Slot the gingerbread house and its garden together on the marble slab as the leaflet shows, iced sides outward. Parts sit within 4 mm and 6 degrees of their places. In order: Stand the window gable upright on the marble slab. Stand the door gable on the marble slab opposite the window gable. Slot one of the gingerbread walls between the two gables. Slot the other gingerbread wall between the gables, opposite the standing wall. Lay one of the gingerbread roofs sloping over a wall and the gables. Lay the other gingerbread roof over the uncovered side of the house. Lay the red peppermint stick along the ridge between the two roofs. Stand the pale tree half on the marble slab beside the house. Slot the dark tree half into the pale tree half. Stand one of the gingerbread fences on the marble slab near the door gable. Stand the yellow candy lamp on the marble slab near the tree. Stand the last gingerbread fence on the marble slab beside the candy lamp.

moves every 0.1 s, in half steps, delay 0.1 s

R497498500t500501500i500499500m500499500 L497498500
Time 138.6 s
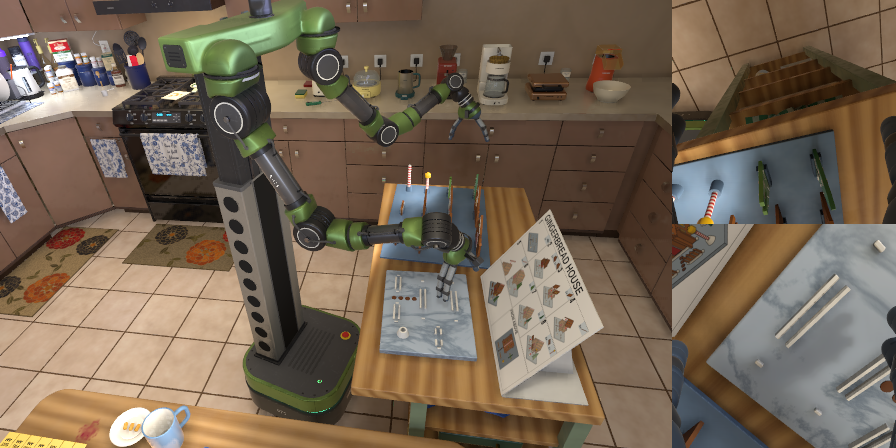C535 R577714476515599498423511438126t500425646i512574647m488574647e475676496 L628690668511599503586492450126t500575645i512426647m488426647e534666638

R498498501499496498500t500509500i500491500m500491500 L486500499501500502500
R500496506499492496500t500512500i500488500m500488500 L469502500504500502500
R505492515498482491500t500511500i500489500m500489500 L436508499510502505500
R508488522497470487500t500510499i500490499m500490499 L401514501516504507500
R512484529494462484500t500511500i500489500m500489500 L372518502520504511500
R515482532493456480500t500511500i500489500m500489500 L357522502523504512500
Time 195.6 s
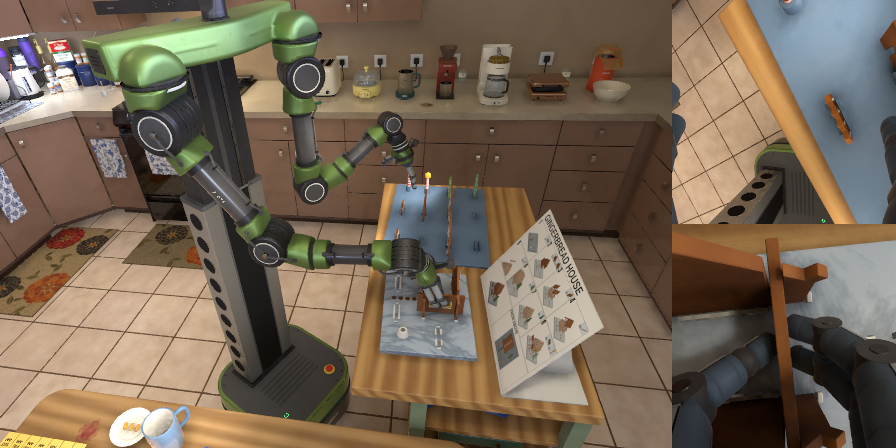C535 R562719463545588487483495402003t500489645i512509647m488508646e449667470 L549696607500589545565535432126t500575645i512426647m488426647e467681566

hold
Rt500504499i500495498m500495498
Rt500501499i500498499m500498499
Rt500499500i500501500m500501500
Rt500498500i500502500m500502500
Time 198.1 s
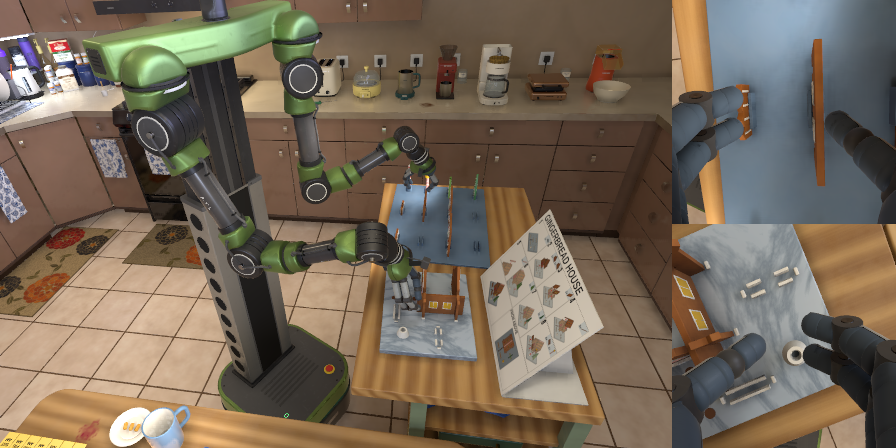C535 R537700444533592478453495412024t500479645i512520647m488520647e434674469 L567705596500593537594514467051t500535646i512467647m488467647e471681567

R358498443501540510500 L528514481494478487500t500495499i500504499m500504499
R357498444502540511500 L516506488t500485495i500512497m500512497
R355498445502540511500 L508502493498494494500t500497499i500502499m500502499
R357498447501540510500 Lt500488497i500509498m500509498
R357498447501540510500 Lt500503502i500499501m500499501
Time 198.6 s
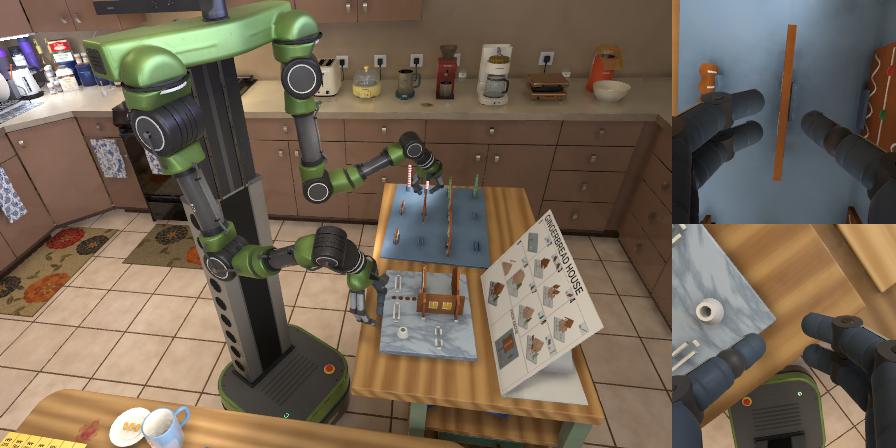C535 R510700433521594472432493427024t500479645i512520647m488520647e417679472 L572707593502594534598506479025t500520644i512479645m488479645e473681567

R358496448501542510500 Lt500496500i500504500m500504500
R356496449501542510500 Lt500505502i500497501m500497501
R355496451501542510500 Lt500504501i500498501m500498501
R355498451501542510500
R355498451500542513500
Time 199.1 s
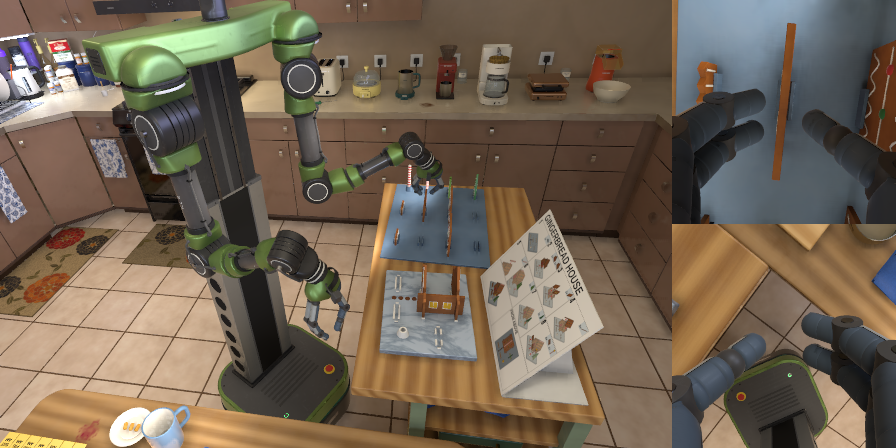C535 R482700423507595469415489448024t500479645i512520647m488520647e403681479 L572708592502594534598506479026t500522645i512479646m488479646e473681567

R356496452500542513500
R355496454500544513500
R355496454499544511500 L498498501
R353496455499544511500
R354496456499544511500
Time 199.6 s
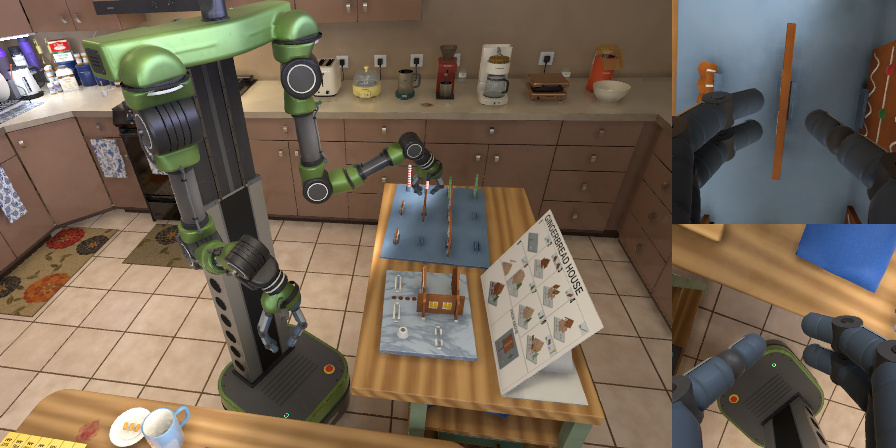C535 R455699414491595470405483474024t500479645i512520647m488520647e395681487 L572708592502594534598506479027t500523645i512479646m488479646e473681567

R354494456499544511500
R354494456498546513500
R352494456498546513500
R352494456498546513500
R350494458499546511500
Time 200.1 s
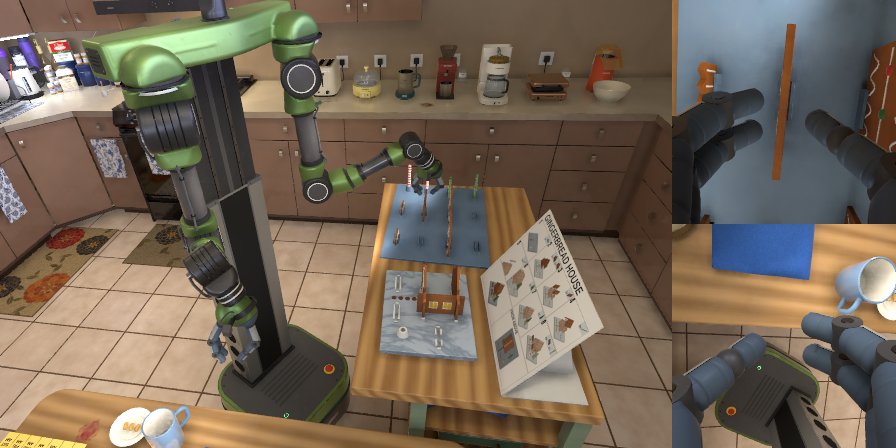C535 R427698406477594474403476502024t500479645i512520647m488520647e395680493 L572707593502594534598506479027t500523645i512479646m488479646e473681567

R351496459500544513500
R353496461499544511500
R351496462499544511500
R352494463498544513500
R360492462498540513500
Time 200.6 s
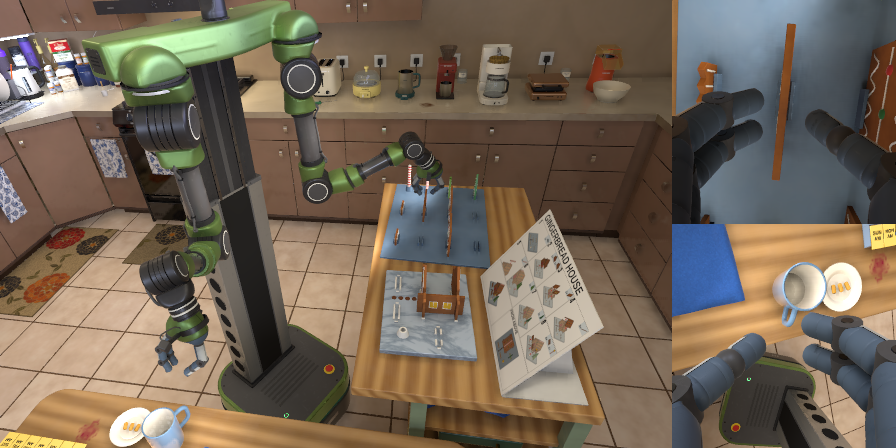C535 R399697399464592483409470530024t500479645i512520647m488520647e400681490 L572707593502594534598506479027t500523645i512479646m488479646e473681567

R380492468498534510500
R407494475498526507500
R440496486498518504500
hold
hold
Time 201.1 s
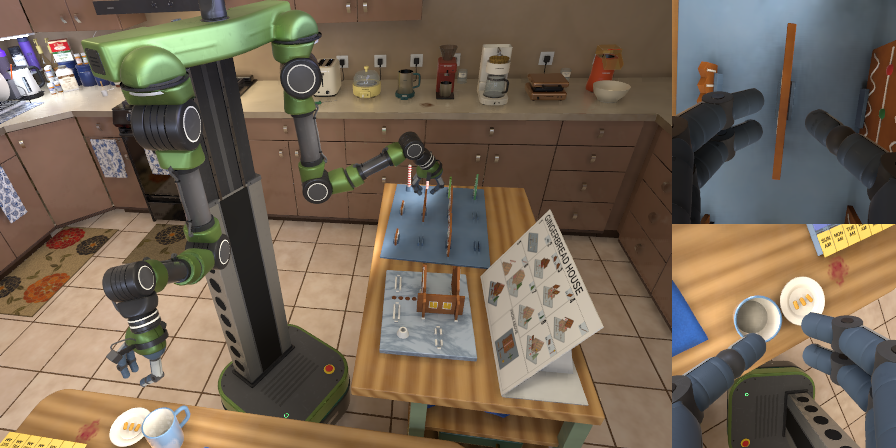C535 R379696394457590490419466548024t500479645i512520647m488520647e400681483 L572707592502594534598506479027t500523645i512479646m488479646e473681567

hold
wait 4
R500500500
hold
L498500504
R498500501
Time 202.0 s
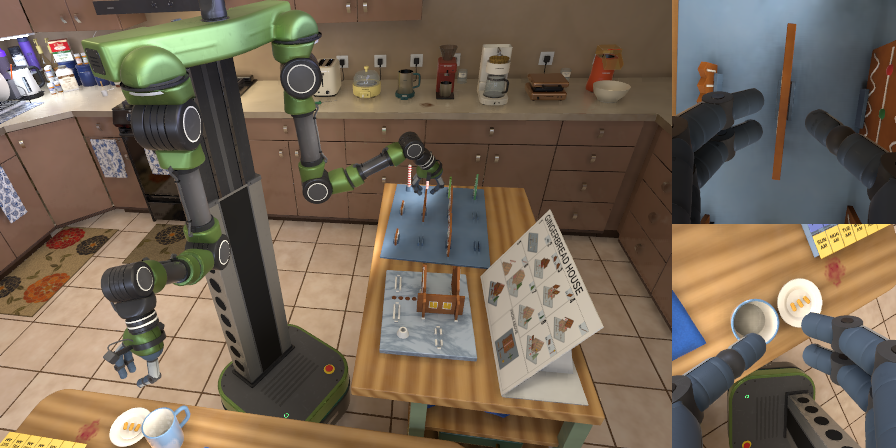C535 R379696394456590491420466549024t500479645i512520647m488520647e400681482 L572707592502594534598506479027t500523645i512479646m488479646e473681567

hold
hold
hold
L500512506501498502500
L499528511
L502542517
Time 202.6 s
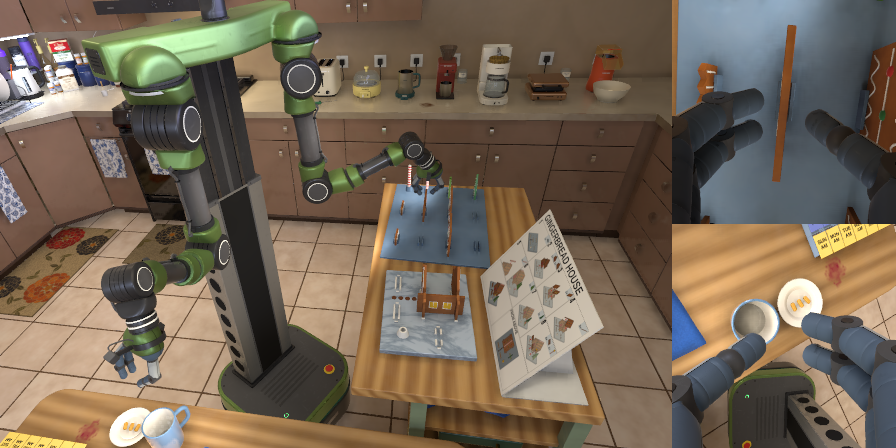C535 R379696394456590490420466549024t500479645i512520647m488520647e400681482 L572708593502594535598506479027t500523645i512479646m488479646e473681567

L501548520
L501548520
L499540517
L498528513
hold
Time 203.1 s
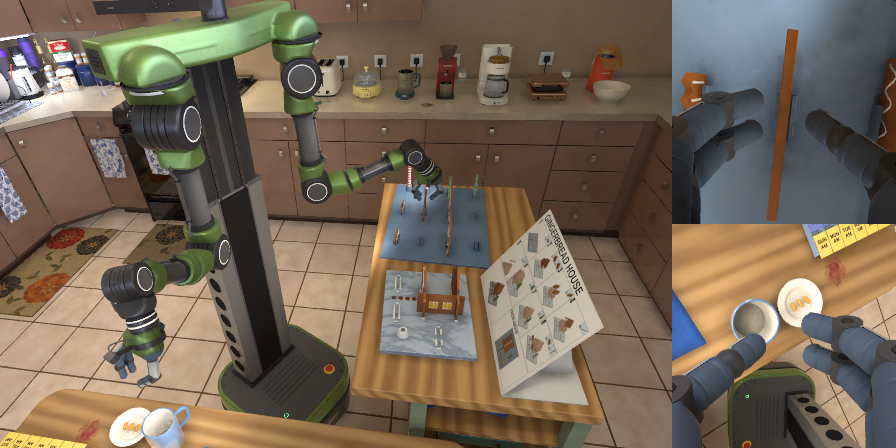C535 R379696394456590490420466549024t500479645i512520647m488520647e400681482 L573716596501594535598507480027t500523645i512479646m488479646e472681567

hold
Lt500497500i500504500m500504500
Lt500496500i500505500m500505500
Lt500496500
Lt500496500i500505500m500505500
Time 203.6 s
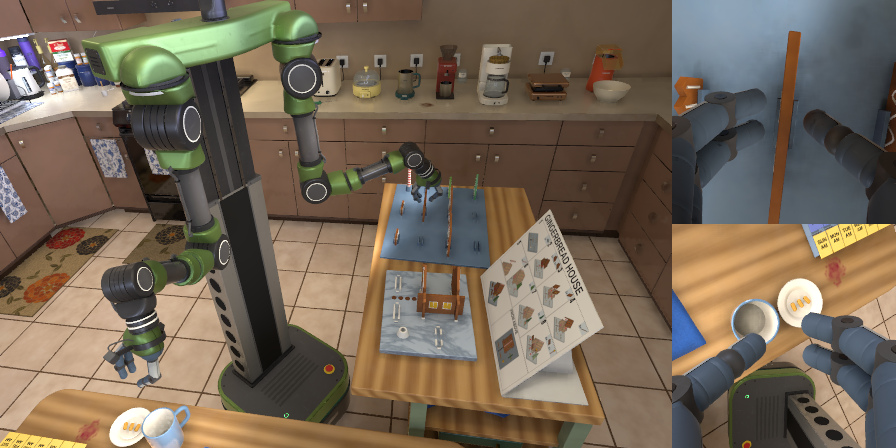C535 R379696394456590490420466549024t500479645i512520647m488520647e400681482 L573718597501594535598507480023t500521645i512481647m488481647e471681567

Lt500496500i500505500m500505500
Lt500496500i500505500m500505500
Lt500496500i500505500m500505500
Lt500496500i500505500m500505500
Lt500496500i500505500m500505500
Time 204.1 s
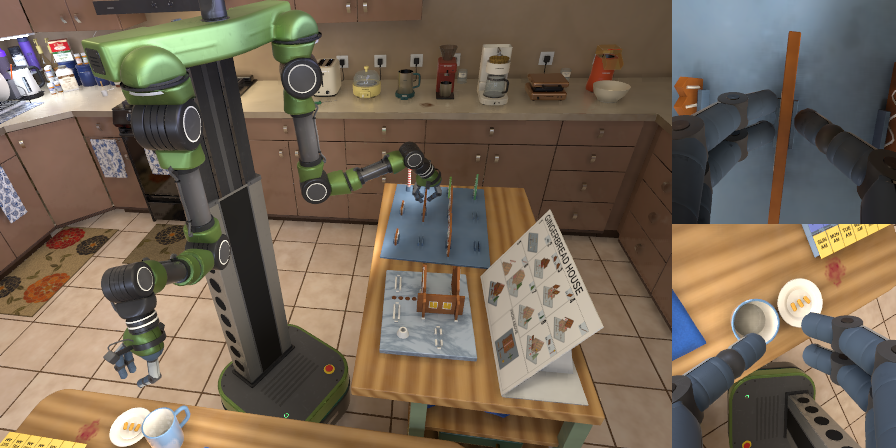C535 R379696394456590490420466549024t500479645i512520647m488520647e400681482 L573718597501594535598507480010t500515645i512488647m488488647e471681567

Lt500496500i500505500m500505500
Lt500501500i500505500m500505500
Lt500498499i500502499m500502499
Lt500494497i500504497m500504497
Lt500491497
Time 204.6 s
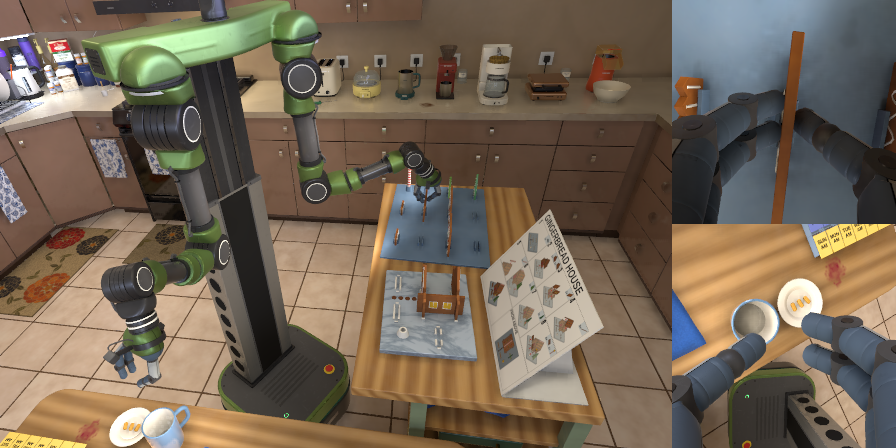C535 R379696394456590490420466549024t500479645i512520647m488520647e400681482 L573718597501594535598507480004t500514646i512492647m488492647e471681567

Li500504498m500504498
hold
Lt500494498i500506498m500506498
hold
hold
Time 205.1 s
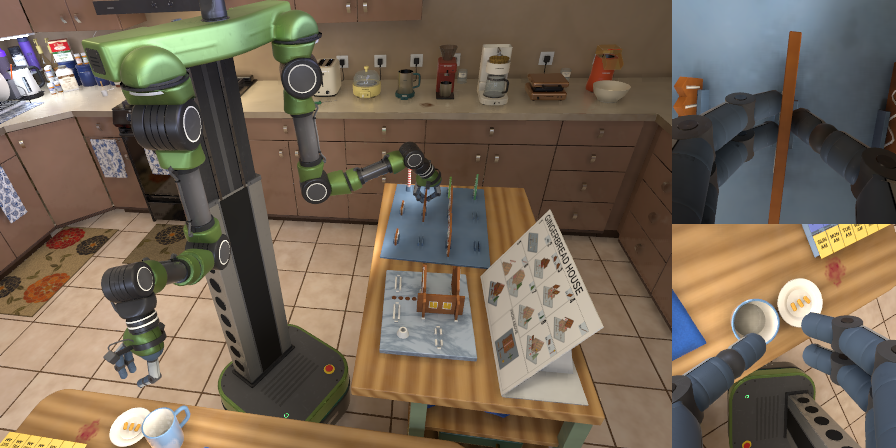C535 R379696394456590490420466549024t500479645i512520647m488520647e400681482 L573718597501594535598507480003t500511645i512491646m488491646e471681567

L498486501
L498472501
L499454498
L498446489500504500500
L496442461500516500500
